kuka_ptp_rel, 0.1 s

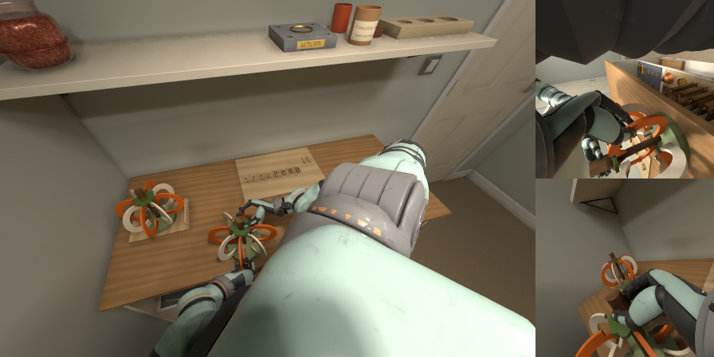R joints -21 70 -35 109 29 29 77, 273 -284 175, 24 91 -34, 97 -25 0, 19, tips 11 24 103, 16 55 105, 2 57 106. L joints 26 8 -77 95 47 -41 -64, 206 -192 115, 52 -52 -68, 72 69 2, 1, tips 12 -30 104, 17 -44 104, 1 -43 105. Torso joints 437. Base. Head -57 49. Camera 34 -67 746, 36 -55 -76, -84 -55 0

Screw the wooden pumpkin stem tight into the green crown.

R: PTP_REL {A1 -0.77, A2 -0.65, A3 0.80, A4 0.24, A5 0.70, A6 -0.46, A7 -0.75}
R: GRIP(4.7)
L: GRIP(0.0)
